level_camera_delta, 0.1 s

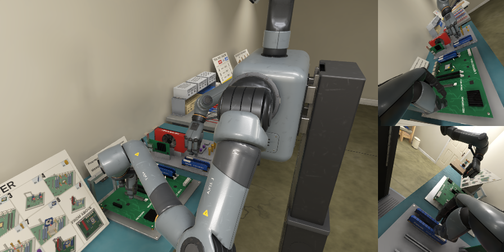R 31 625 1045, 0 100 0, -45 0 -89, 9, tips 17 34 123, 25 59 125, 6 59 124, -13 40 66. L -194 585 710, 0 100 -1, 6 -1 -100, 0, tips 16 -36 124, 24 -57 125, 6 -44 75, -13 -40 67. Base. Camera 702, 0 43 90, 100 0 0

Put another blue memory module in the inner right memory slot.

R507510504500500499500t500500500i500500500m500500499r500500500 Lt500500500i500500501m500500500r500500500 B500500500
